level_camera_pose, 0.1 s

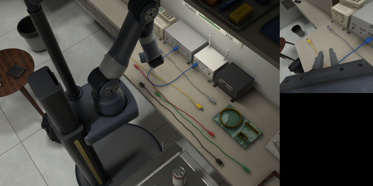R -73 1308 1132, -19 64 74, 97 0 25, 21. Camera 1418, -7 83 55, 100 9 0
R482827533481564574597500525021

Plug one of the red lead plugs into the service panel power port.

R477828530469564570591500541021
